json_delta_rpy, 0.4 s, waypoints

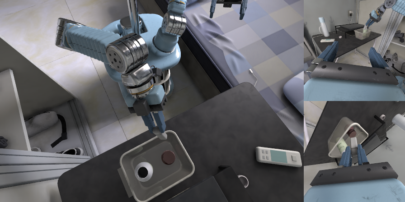R 631 -116 181, 66 8 -74, 35 84 40, 22. L 326 273 192, 81 -58 -7, -58 -80 -17, 94. Camera 718 -156 654, -33 11 -94, 34 94 -2

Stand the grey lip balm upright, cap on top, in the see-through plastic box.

{"right": {"position": {"x": 18.5, "y": -41.6, "z": -17.2}, "rotation": {"roll": -20.7, "pitch": 8.8, "yaw": 27.9}, "grip": 0.21}, "left": {"position": {"x": 0.1, "y": -0.2, "z": 0.0}}}
